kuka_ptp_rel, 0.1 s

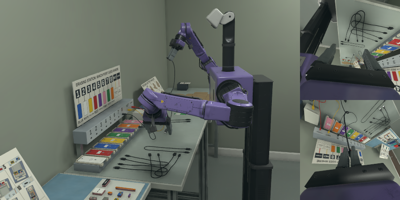R joints 150 86 88 119 -14 -128 59, 355 -313 486, 48 29 -83, -53 85 0, 11. L joints 153 89 34 110 -16 -110 -44, 398 330 241, -12 -56 -82, 98 -21 0, 84. Torso joints 830. Base. Camera 316 1574 691, 9 -97 -24, -100 -8 -5

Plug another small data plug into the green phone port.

R: PTP_REL {A1 1.24, A2 -1.66, A3 0.27, A4 -2.27, A5 0.46, A6 -1.92, A7 2.70}
R: GRIP(0.0)
